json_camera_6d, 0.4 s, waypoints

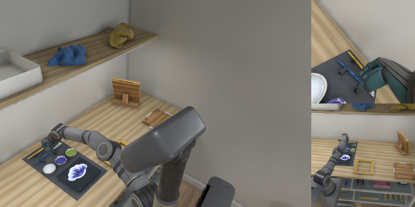R -590 259 1240, -10 81 58, -88 -34 33, 18, tips 12 25 105, 17 56 106, 3 56 105. Base. Camera 1049, 10 -81 -58
{"arm": {"position": [-0.590, 0.259, 1.240], "rotation": [-0.468, 0.476, -0.744, -0.878, -0.345, 0.332], "gripper": 0.018, "thumb": [0.012, 0.025, 0.105], "index": [0.017, 0.056, 0.106], "middle": [0.003, 0.056, 0.105]}, "base": [0.000, 0.000, 0.000]}

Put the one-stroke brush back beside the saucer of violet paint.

{"arm": {"position": [-0.589, 0.259, 1.239], "rotation": [-0.469, 0.475, -0.744, -0.878, -0.346, 0.332], "gripper": 0.018, "thumb": [0.012, 0.025, 0.105], "index": [0.017, 0.056, 0.106], "middle": [0.003, 0.056, 0.105]}, "base": [0.019, 0.000, 0.000]}
